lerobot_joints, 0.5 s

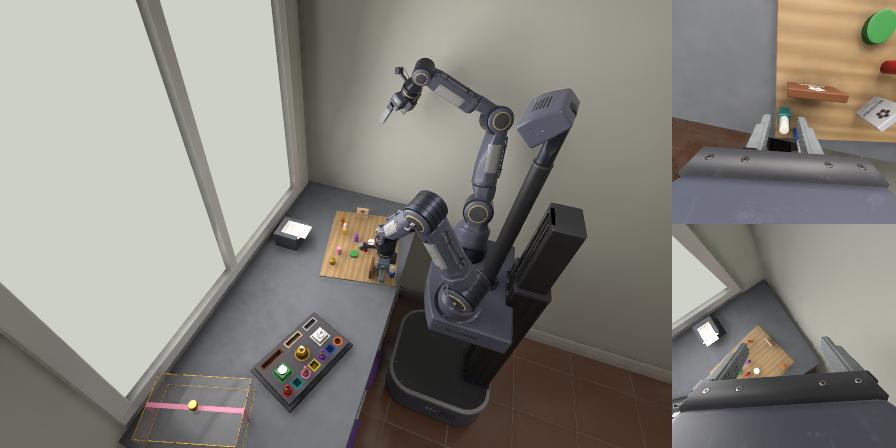R joints 2 6 22 62 -41 94 34, 463 -322 512, 41 -23 -88, -49 -87 0, 105. L joints -23 35 0 123 -33 36 60, 350 85 60, 0 0 -100, 15 -99 0, 37. Torso joints 501. Base. Camera 211 963 1169, 26 -67 -70, -93 -36 0
{"right_j1.pos": 2.4, "right_j2.pos": 6.0, "right_j3.pos": 22.3, "right_j4.pos": 62.2, "right_j5.pos": -41.2, "right_j6.pos": 94.4, "right_j7.pos": 34.4, "right_grip.pos": 95, "left_j1.pos": -23.0, "left_j2.pos": 34.6, "left_j3.pos": -0.4, "left_j4.pos": 122.5, "left_j5.pos": -32.7, "left_j6.pos": 35.6, "left_j7.pos": 60.5, "left_grip.pos": 34, "t1.pos": 500.6, "forward.pos": 0.0, "left.pos": 0.0, "turn_left.pos": 0.0}

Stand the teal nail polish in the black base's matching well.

{"right_j1.pos": 2.4, "right_j2.pos": 6.0, "right_j3.pos": 22.3, "right_j4.pos": 62.3, "right_j5.pos": -41.1, "right_j6.pos": 94.4, "right_j7.pos": 34.4, "right_grip.pos": 95, "left_j1.pos": -23.4, "left_j2.pos": 38.5, "left_j3.pos": -2.6, "left_j4.pos": 123.0, "left_j5.pos": -34.9, "left_j6.pos": 30.9, "left_j7.pos": 62.3, "left_grip.pos": 34, "t1.pos": 500.6, "forward.pos": 0.0, "left.pos": -0.1, "turn_left.pos": 0.0}
